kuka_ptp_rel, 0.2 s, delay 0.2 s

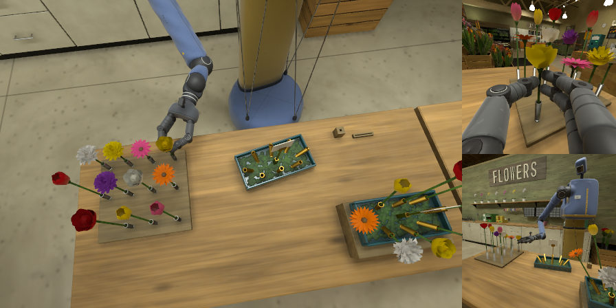R joints -36 36 -7 111 56 -12 121, 490 -657 910, 81 -59 -5, -59 -81 1, 1, tips 0 -11 176, 15 13 178, -15 12 178. Torso joints 888. Base. Camera 869 -557 1711, -33 11 -94, 33 95 -1

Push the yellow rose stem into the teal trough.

PTP_REL {A1 -0.96, A2 0.83, A3 1.01, A4 2.50, A5 0.20, A6 -1.65, A7 -0.94}
GRIP(0.0)
SET_thumb({thumb_x 0.0, thumb_y 2.2, thumb_z -0.6})
SET_torso({t1 0.8})
